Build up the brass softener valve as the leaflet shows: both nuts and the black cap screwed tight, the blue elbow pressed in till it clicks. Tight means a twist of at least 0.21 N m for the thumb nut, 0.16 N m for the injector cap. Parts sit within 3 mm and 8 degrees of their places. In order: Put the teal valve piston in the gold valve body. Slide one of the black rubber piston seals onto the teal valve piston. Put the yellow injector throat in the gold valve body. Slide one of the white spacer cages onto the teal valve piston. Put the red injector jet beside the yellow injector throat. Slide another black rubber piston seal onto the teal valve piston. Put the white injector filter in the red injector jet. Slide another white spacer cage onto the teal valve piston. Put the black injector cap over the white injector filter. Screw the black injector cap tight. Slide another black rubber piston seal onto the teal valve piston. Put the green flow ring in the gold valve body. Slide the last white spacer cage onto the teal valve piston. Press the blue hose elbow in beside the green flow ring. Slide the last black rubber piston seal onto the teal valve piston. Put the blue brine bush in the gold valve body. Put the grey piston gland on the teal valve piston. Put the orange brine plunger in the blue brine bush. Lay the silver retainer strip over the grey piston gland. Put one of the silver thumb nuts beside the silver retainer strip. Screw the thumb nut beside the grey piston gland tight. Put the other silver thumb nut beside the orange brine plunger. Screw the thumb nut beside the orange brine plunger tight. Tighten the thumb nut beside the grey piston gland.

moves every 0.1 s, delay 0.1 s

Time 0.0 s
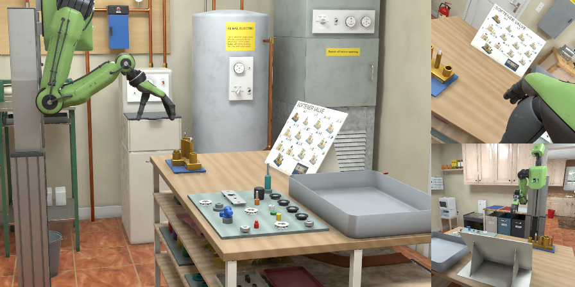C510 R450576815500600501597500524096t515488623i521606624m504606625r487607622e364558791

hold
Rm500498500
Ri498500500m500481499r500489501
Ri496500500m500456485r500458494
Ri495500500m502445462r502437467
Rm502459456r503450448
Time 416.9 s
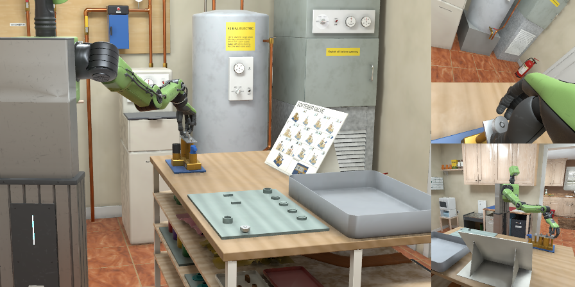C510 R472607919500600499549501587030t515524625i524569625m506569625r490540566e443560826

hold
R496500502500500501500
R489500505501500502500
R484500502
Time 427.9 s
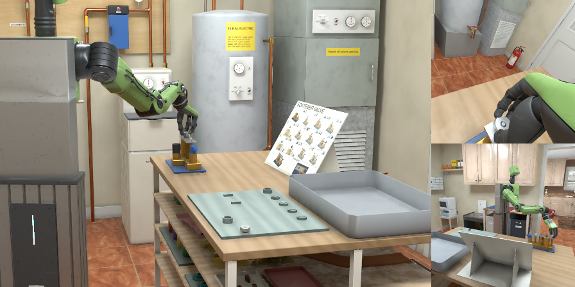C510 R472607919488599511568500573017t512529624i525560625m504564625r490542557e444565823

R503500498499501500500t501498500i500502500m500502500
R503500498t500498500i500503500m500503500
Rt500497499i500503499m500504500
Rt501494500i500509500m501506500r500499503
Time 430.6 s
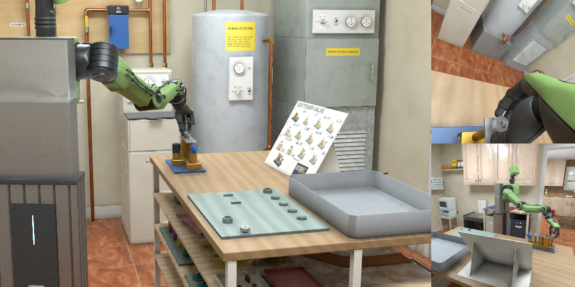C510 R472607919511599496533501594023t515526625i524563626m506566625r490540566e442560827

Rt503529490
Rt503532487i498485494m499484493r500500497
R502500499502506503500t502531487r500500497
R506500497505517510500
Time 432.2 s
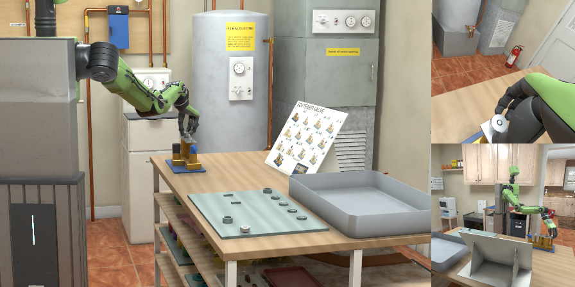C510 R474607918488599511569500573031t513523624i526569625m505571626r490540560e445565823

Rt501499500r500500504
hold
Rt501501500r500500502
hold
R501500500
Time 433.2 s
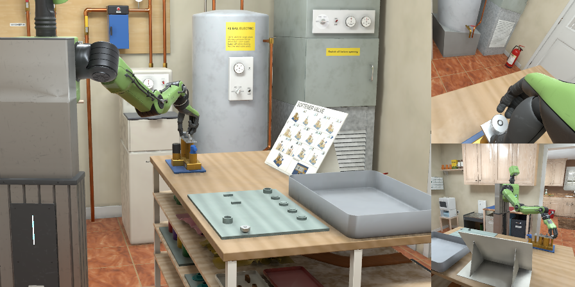C510 R474607918489599510567500574035t515522624i524572625m506572625r490540566e444564824

R493498504490472484500
R493500503492473485500t500503501i500495500m501496500
R496499502495483490500t500504501m501495500
R499500500t500504500i500494500m500495500
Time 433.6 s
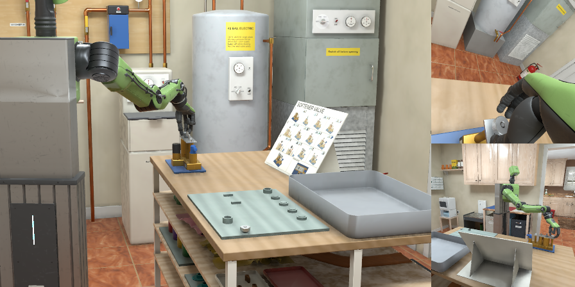C510 R472607919509599496535501594032t515523624i524570626m506570626r490540566e442560827

Rt500506500i500494500m500494500
Rt500506500i500494500m500494500
Rt500500499i500494500m500499500
Rt500499499i500494500m500500499
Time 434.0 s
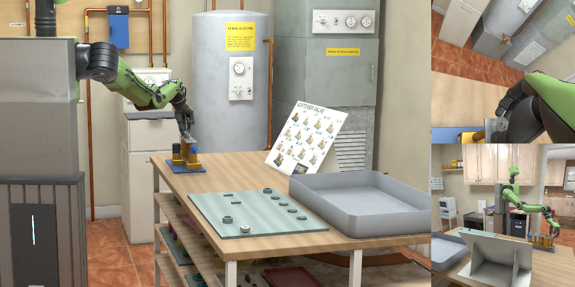C510 R472606919511599496533501594022t515527625i524563626m507565626r490540566e442560827

Rt501511497i499496498m500493497
Rt502528491i498489495m499485494r500500497
Rt504535487i497486494m499482493
Rr500500497
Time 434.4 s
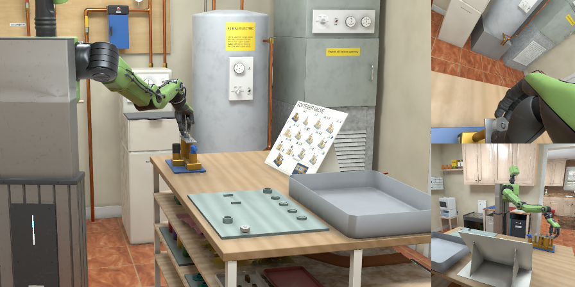C510 R472607919510599495533501594019t516528624i524560625m507565625r490540566e442560827

Rt502532487i497486495m499482492r500500497
R501500500501502501500r500500497
R504500498503512506500t502534486i497485494m499481491r500500497
R508500496506522512500t503537483i497483493m500479490r500500497
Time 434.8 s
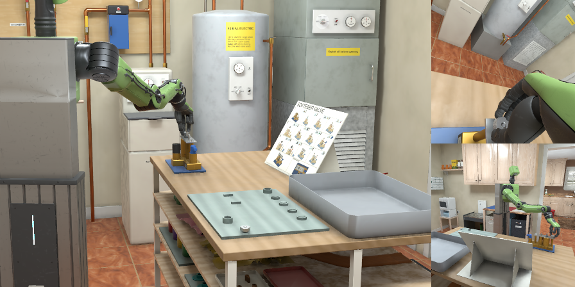C510 R472607919509600496536500593017t516530624i523560625m506565626r490540561e442561826

R510500494508528515500t505541479i497481491m499476488
R510500492509527514500t507543477i497480491r500501498
R507500494507518509500m494475487r500501498
R503500497503508504500t506534485i496486494m493479490
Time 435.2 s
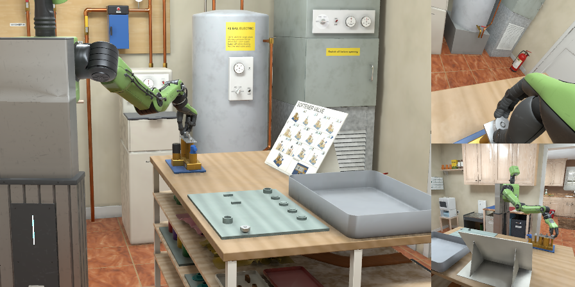C510 R472607919490599509566500575017t512530624i527559625m512566626r490541558e444565823

Rt503511497i496495498m497492497r500499500
R504500498t502498500i499502500m501499499r500499501
R504500498t502497500i499503500m503500499
Rt501497500i499503500m502502500r500500501
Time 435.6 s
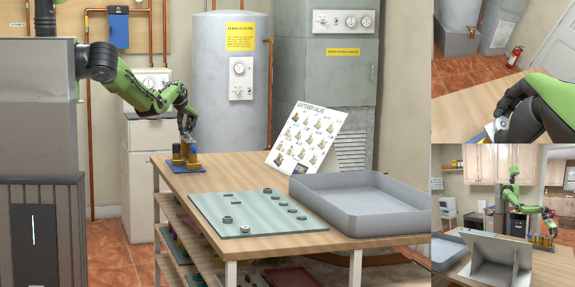C510 R473606919488599511568500573021t512528624i526561625m512567626r490540558e444565823

Rt500497500i499503500m501503500
R500500499500500500500t501493500i500509500m498506500r500500504
R499500500t502495500i499509499m497504499r500500505
R498500500t502497500i499507500m496502500r500500505
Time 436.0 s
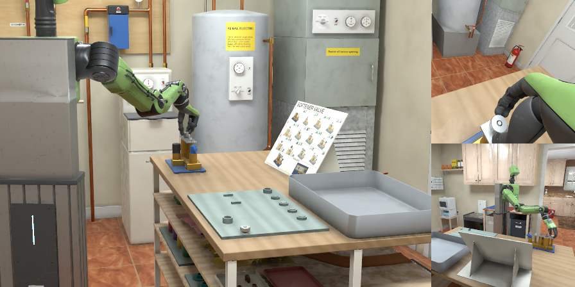C510 R473606918488599511569500573033t513522624i526569625m512572626r490540560e445565823

Rt501500500i498501500m496500500r500500504
Rm497499500r500500503
R500500500m498499500
hold
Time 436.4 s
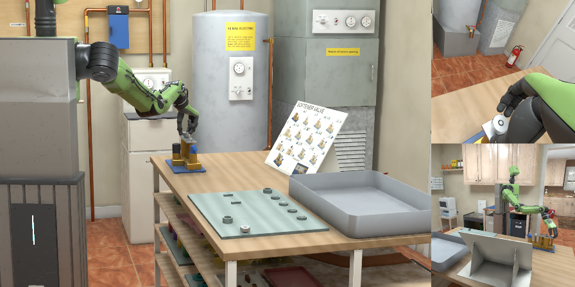C510 R473606918488599511569500573036t515521624i524572625m507572625r490540565e444565823

hold
R501500500
hold
R500500500499498499500
R499500502495489494500
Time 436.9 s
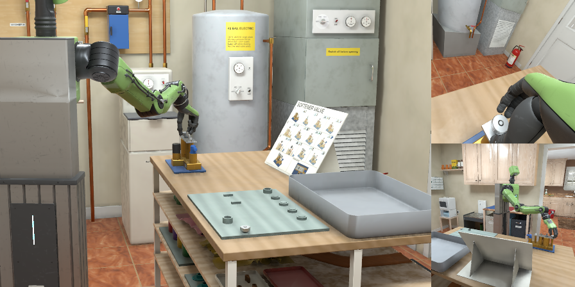C510 R473607918488599510568500574036t515521624i524572625m507572625r490540566e444565823

R498501503491478488500
R496500503490473484500
R494500503492473485500t500503500i500497500m500496500
R495500502495483490500t500504500i500496500m500495500
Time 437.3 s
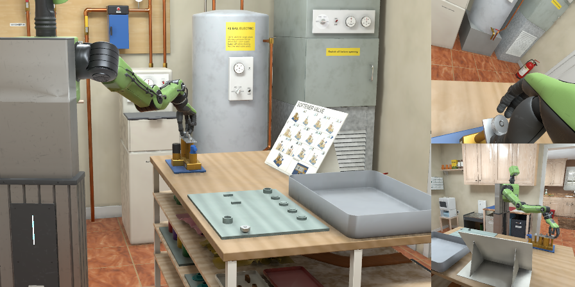C510 R472607919507600496538501592034t515522624i524571625m507571625r490540566e443560827

Rt500504500i500496500m500495500
Rt500504500i500496500m500495500
Rt500503500i500496500m500495500
Rt500503500i500496500m500495500
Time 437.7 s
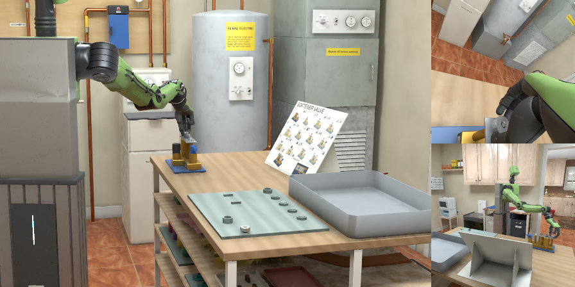C510 R472607919511599495533501594025t515526624i524566625m507565626r490540566e442560827

Rt500499500i500496500m500500499
Ri500496500
Rt500499500i500496500
Rt501509499i499497499m499495499
Rt502523493i498491496m499488496r500501498
Rt503529490i498487495m499486494r500500497
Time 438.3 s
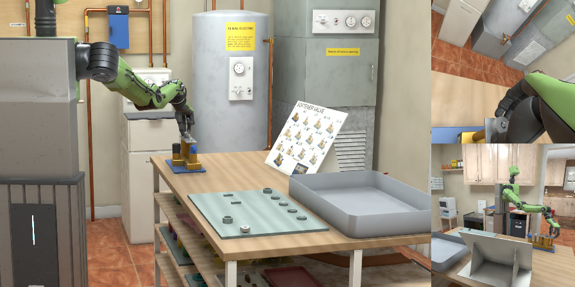C510 R472607919511599495533501594023t515526624i524562626m507565625r490540566e442559827

Rt503531488i498485494m499484493r500500497
Ri498486495r500500497
R501499500501502501500t502530488m500483493r500500497
R505499498503512506500t502534485i497484494m500481491r500500497
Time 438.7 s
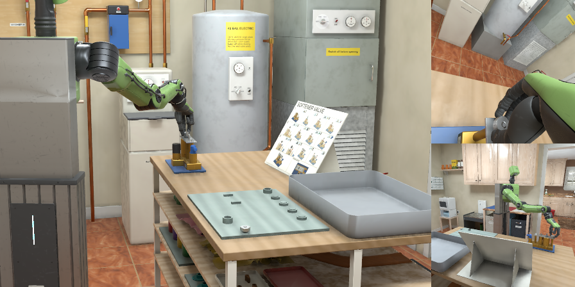C510 R472607919510599495533501594018t516529624i524560624m505564625r490540562e442560827

R508499496506522512500t503536484m499480491r500500497
R510500494509527515500t504540480i496481492m498478489r500501497
R511500492510527514500t506541479m498477488
R508500494507518510500r500501498
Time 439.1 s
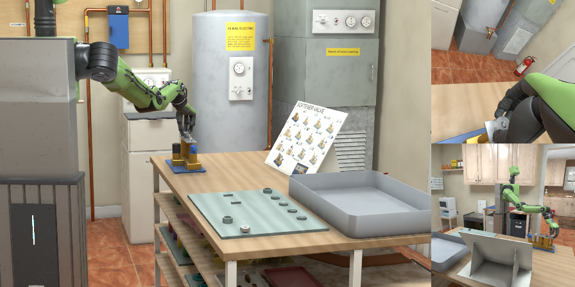C510 R472607919493600505560500580018t513529624i524560625m505564625r490541558e444564824

R504500497t505532487i497484494m498482492
R502500498t502512497i499494498m494492497r500500501
Rt501500500i500501500m495500500
R503500498t501498500i500502500m498502500
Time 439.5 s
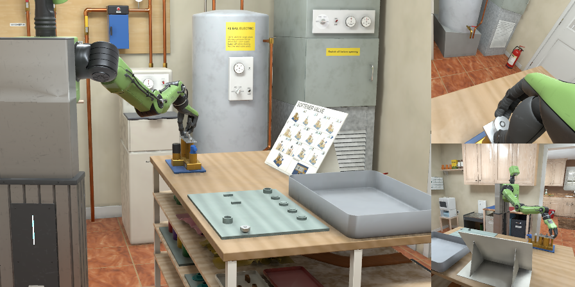C510 R473607919488599511568500573019t512528624i524561625m508565625r490542557e444565823

Rt501498500i499503500m499503500
Rt500497499i499503499m499505500
R499500500t501495500i499508500m499505500r500499503
Ri500509500m500504500r500499505
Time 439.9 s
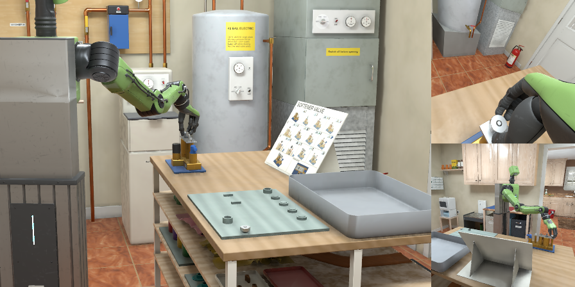C510 R474607918488599511568500573028t513524624i524566625m506569625r490541558e445564823

R498500500t502498500i500505500r500499506
Rt501500500
Ri500499500r500500503
R500500500
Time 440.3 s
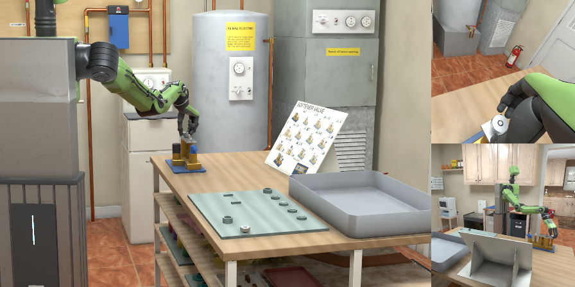C510 R473607918488599511568501573036t515521624i524572625m506572625r490540565e444565823

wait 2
R501500500
hold
R499499500498494497500
R497499502493483491500
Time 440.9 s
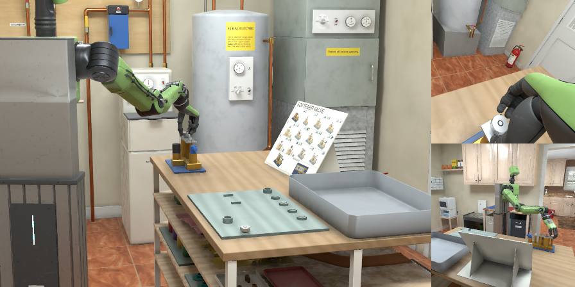C510 R474607918489599510568500574035t515521624i524572625m506572625r490540566e444564824

R495499503490475486500
R494499504491472484500
R495500502494478487500t500504500i500495500m500495500
R497500500497489494500
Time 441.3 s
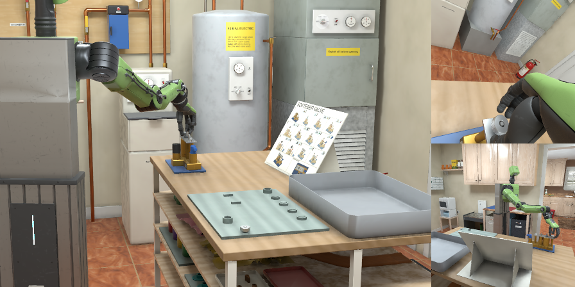C510 R472607919507600497538500592035t515521624i524572625m506572625r490540566e442560827

Rt500504500i500495500m500495500
Rt500503500i500495500m500495500
R500500501500500500500t500503500i500495500m500495500
Rt500503500i500495500m501500500
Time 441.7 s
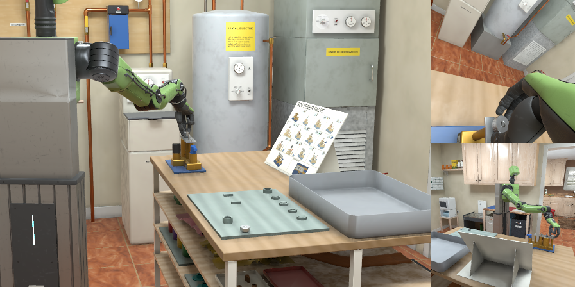C510 R472607919511599495533501594024t515526624i524565625m506566626r490540566e442560827

Rt500499500i500495500m500501499
Rt501507498i499497499m500495498
Rt502524493i498490496m499486495r500500498
Rt504533487i497485493m499483493r500500497
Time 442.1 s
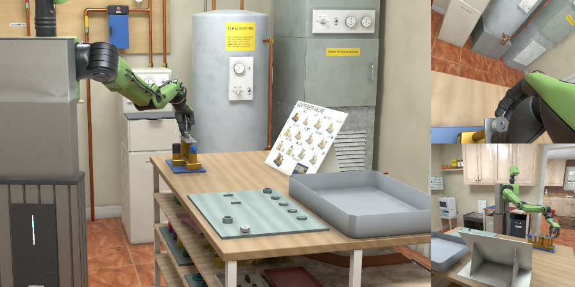C510 R472607919511599495533501594021t515527624i524562625m506564625r490540565e442560827

R500499499i498485494
Ri498486495m500484493r500500497
R503499499502506503500t503530488r500500497
R506499497505517510500t501530488
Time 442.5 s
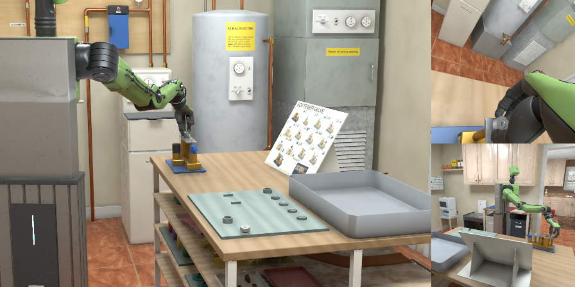C510 R472607919509600496536500593018t516529624i524560625m507564625r490540561e442560827

R509499495507526514500t502532487i497485494m499482492r500500497
R510500493509529515500t503536484i496483493m498480490
R508500493509523512500t505540481i496481492m498477489r500501497
R505500496505512507500t507541479i496480491m498476488
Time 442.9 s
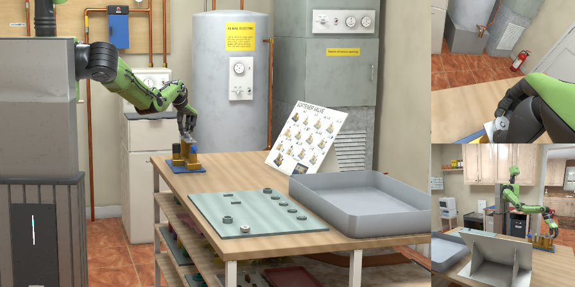C510 R473607919490599509566500575018t512529624i524561625m508565625r490541558e444565824

Rt504522492i498489496m498487495r500500499
Rt501500500i499500500m499500500r500499502
R503500498t501498500i499501500m503502500r500499502
Rt501497500i499502500m501503500
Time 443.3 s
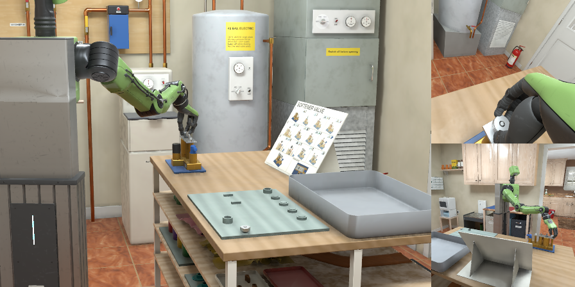C510 R473607919488599511568500573021t512527624i525562625m507565626r490540558e444565823

Rt500497500i500502500m500504500
Rt500495500i500507499m500507500r500500502
R499500500t501496500i499508499m500505500r500500504
Rr500500505
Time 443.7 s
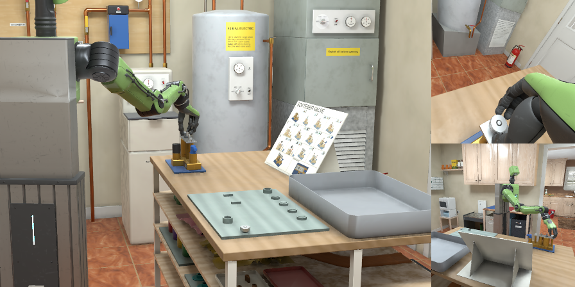C510 R474607918488599510569501573033t513522624i524570625m507571625r490540561e445565823

Rt502500501i499502501r500500504
R499500500r500500503
hold
hold
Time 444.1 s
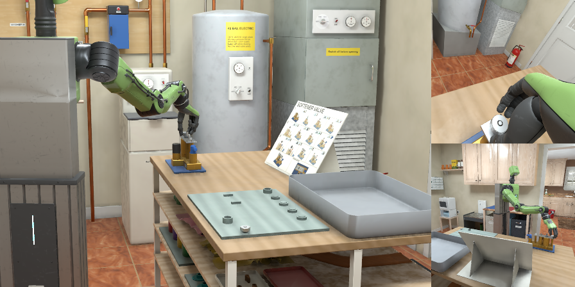C510 R473607918488599510568501573035t515522625i524572626m507572625r490540565e444565823

hold
R501500499
hold
R500499501498494497500
R497498503493483491500
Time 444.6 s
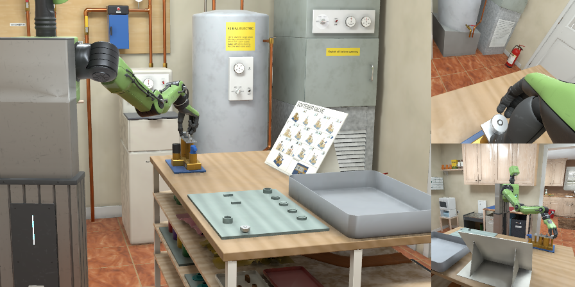C510 R473607918490599509566500575035t515522625i523572626m507572625r490540566e444564824

R495499504490475486500
R494499503491472484500
R495500502494478487500t500506500i500494500m499495500
R497500501497489493500
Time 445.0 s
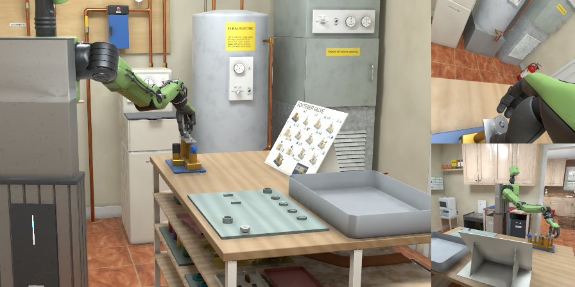C510 R472607919507600497538500592034t515522625i523571626m507572625r490540566e443560826

Rt500506500i500494500m500495500
R500499500500500500500i500493500m500495500
Rt500501500i500494500m500495500
Rt500502499i500498499m500499499
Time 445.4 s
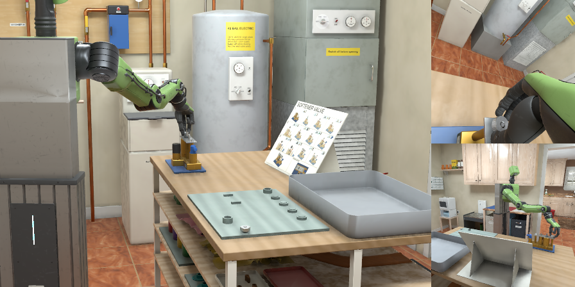C510 R472606919511599496533501594023t515526625i524563626m506565626r490540566e442560827

Rt501520494i499492497m500492497r500500499
Rt504536485i497484494m499485493r500500497
Rt506546476i496478490m499479489
Rt506544477r500500497
Ri497478490m499478489r500500497
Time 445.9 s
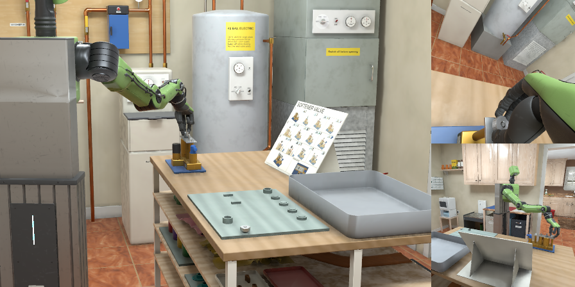C510 R472607919511599495533501594018t516530624i522562625m506565625r490540563e442560827

hold
R504499499502506503500r500500497
R509499497505517510500t503541478i499479491r500501497
R512499495508526514500
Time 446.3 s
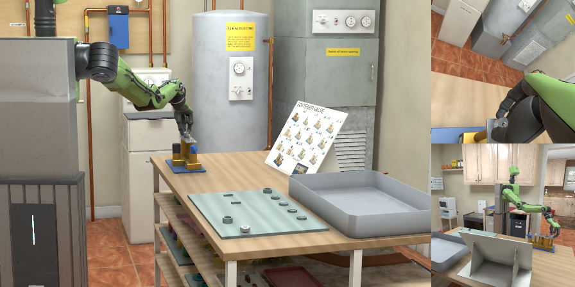C510 R471607919507600497538500592016t517531624i522560624m502564625r490540559e443560826

R513499492510529515500i497482492r500501498
R510499494509523512500t503542478i494485493r500501498
R507499497505513507500
R507499498t503523492i497491497m503487495r500501500
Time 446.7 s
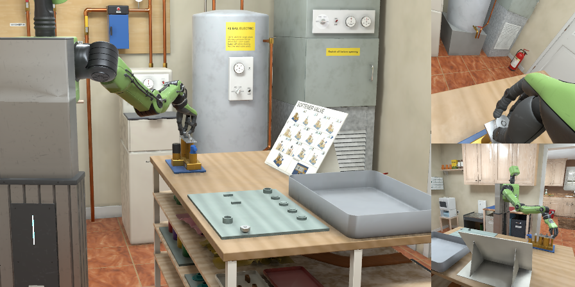C510 R472607919489599510567500575015t513531624i525558624m501565625r490542556e444565823

Rt503500500i501500500m500499500r500499501
Rt503499500i502501500m499500500
R505500498t502499499i501502499m499502500
Rt500499499i500502499m499504500
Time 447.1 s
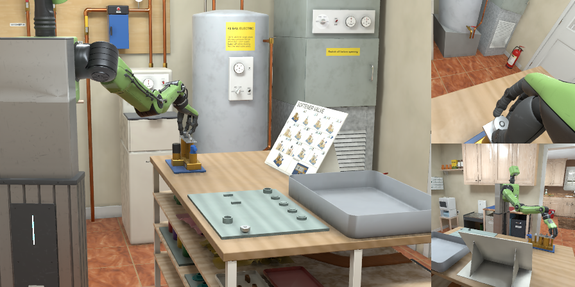C510 R473607919488599511568500573020t516527624i528561625m502564625r490541557e444565823

Rt499495499i499508499m501508500r500500502
R500500500t499494500i499510500m503506500r500499505
R499500500i497508501m503503501r500499506
Rt499499501i497503501m503500500r500500506
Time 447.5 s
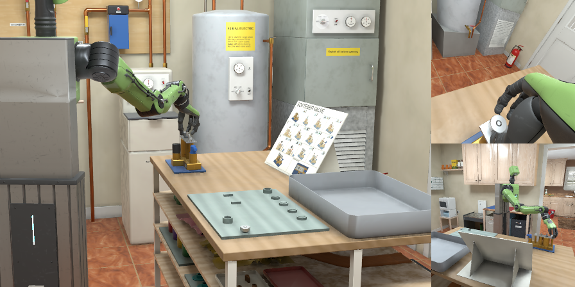C510 R474607918488599511569500573035t515521624i527571624m503572625r490540561e445565823

R499500500
Rm502500500
Rt500501500r500500501
hold
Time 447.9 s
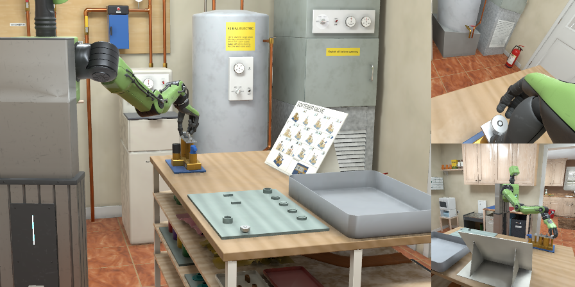C510 R473607918488599511569500573036t515521625i524572625m506572625r490540565e444565823

R500500500
R501500499
hold
hold
R498500502495488494500
